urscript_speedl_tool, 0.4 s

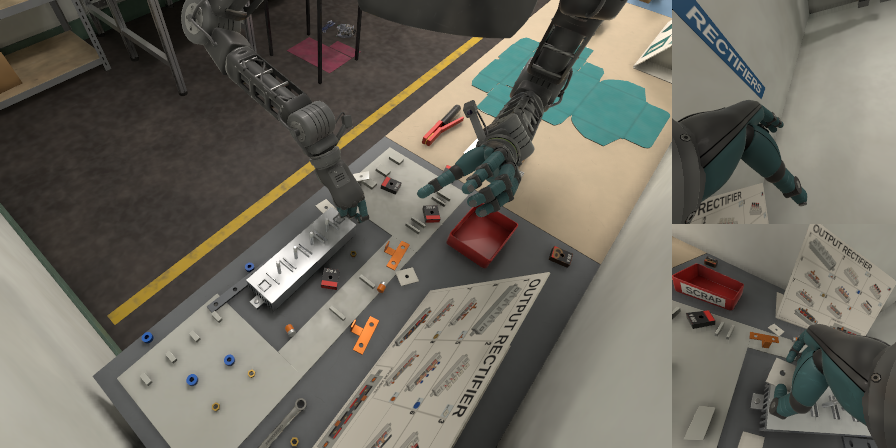R 52 728 558, 9 99 6, 53 0 -85, 25, tips 17 19 107, 17 73 108, 6 45 63, -10 43 55. L 159 411 350, -83 15 -54, -26 75 61, 96, tips 15 12 123, 21 -106 124, 4 -106 125, -13 -107 122. Base. Camera 805, 2 81 58, 100 -3 0

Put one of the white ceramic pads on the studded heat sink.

speedl(in_tool([-0.122, -0.017, -0.066, 0.06, 0.00, -0.57]), a=5) # right
rq_move(231) # right
set_thumb([0.000, 0.000, 0.000]) # right
set_index([0.000, 0.000, 0.000]) # right
set_middle([0.000, 0.000, 0.000]) # right
set_ring([0.000, 0.000, 0.000]) # right
speedl(in_tool([0.000, 0.000, 0.000, 0.00, 0.00, 0.00]), a=5) # left
rq_move(0) # left
set_thumb([0.000, 0.000, 0.000]) # left
set_index([0.000, 0.000, 0.000]) # left
set_middle([0.000, 0.000, 0.000]) # left
set_ring([0.000, 0.000, 0.000]) # left
set_base([0.000, 0.000, 0.000])
